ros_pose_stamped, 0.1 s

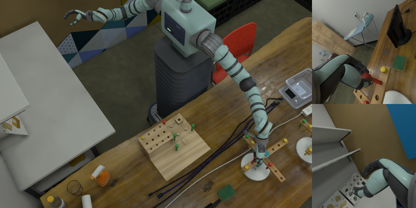R 524 -427 580, 97 -4 -22, -1 -99 15, 42, tips 13 12 104, 18 67 105, 3 67 105. L 147 800 310, 1 2 -100, -57 -82 -2, 14, tips 13 -25 105, 18 -51 105, 3 -52 106. Base. Camera 849 931 1809, -28 -41 -87, -80 60 -3
right_pose: {position: {x: 0.5245, y: -0.4266, z: 0.5797}, orientation: {x: 0.781, y: 0.046, z: 0.619, w: 0.062}}
right_gripper: {position: 0.0421}
right_thumb: {thumb_x: 0.0128, thumb_y: 0.0121, thumb_z: 0.1043}
right_index: {index_x: 0.0175, index_y: 0.0665, index_z: 0.1051}
right_middle: {middle_x: 0.0035, middle_y: 0.0672, middle_z: 0.1048}
left_pose: {position: {x: 0.1465, y: 0.8004, z: 0.3103}, orientation: {x: -0.955, y: 0.298, z: 0.000, w: 0.011}}
left_gripper: {position: 0.0140}
left_thumb: {thumb_x: 0.0126, thumb_y: -0.0247, thumb_z: 0.1046}
left_index: {index_x: 0.0176, index_y: -0.0511, index_z: 0.1055}
left_middle: {middle_x: 0.0029, middle_y: -0.0515, middle_z: 0.1059}
base: {forward: 0.0000, left: 0.0000, turn_left: 0.000}

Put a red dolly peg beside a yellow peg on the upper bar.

right_pose: {position: {x: 0.5244, y: -0.4267, z: 0.5797}, orientation: {x: 0.781, y: 0.046, z: 0.620, w: 0.062}}
right_gripper: {position: 0.0424}
right_index: {index_x: 0.0175, index_y: 0.0663, index_z: 0.1050}
right_middle: {middle_x: 0.0034, middle_y: 0.0670, middle_z: 0.1047}
left_pose: {position: {x: 0.1467, y: 0.8006, z: 0.3004}, orientation: {x: -0.954, y: 0.298, z: 0.000, w: 0.018}}
left_gripper: {position: 0.0002}
left_thumb: {thumb_x: 0.0128, thumb_y: -0.0323, thumb_z: 0.1026}
left_index: {index_x: 0.0178, index_y: -0.0461, index_z: 0.1036}
left_middle: {middle_x: 0.0031, middle_y: -0.0485, middle_z: 0.1049}
base: {forward: 0.0000, left: 0.0001, turn_left: 0.000}
